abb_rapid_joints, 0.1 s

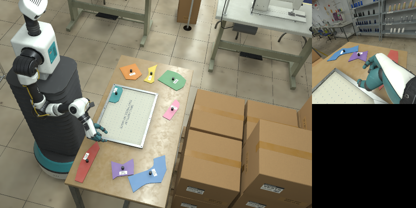R joints 1 5 123 -24 -73 91, 477 -317 86, 71 18 -68, 25 -97 0, 23, tips 15 20 124, 15 73 126, 6 43 74, -10 40 66, -21 39 60. Torso joints 366. Base. Camera 837 -1140 1517, -7 62 -78, 97 21 8
MoveAbsJ [1.0,4.8,122.7,-24.4,-72.6,90.8], vmax, fine, tool0;
g_MoveTo 23.3;
Set_thumb [15.1,20.1,124.2];
Set_index [15.3,73.4,125.5];
Set_middle [6.2,43.5,74.1];
Set_ring [-9.8,40.0,65.9];
Set_little [-21.4,38.8,59.6];
Set_torso [366.0];
Set_base [0.0,0.0,0.0];

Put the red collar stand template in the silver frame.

MoveAbsJ [4.2,3.1,117.6,-35.5,-77.1,100.4], vmax, fine, tool0;
g_MoveTo 23.4;
Set_thumb [15.4,20.0,124.1];
Set_index [15.3,73.1,125.6];
Set_middle [6.2,43.7,73.7];
Set_little [-20.8,39.0,59.3];
Set_base [0.1,0.0,0.0];
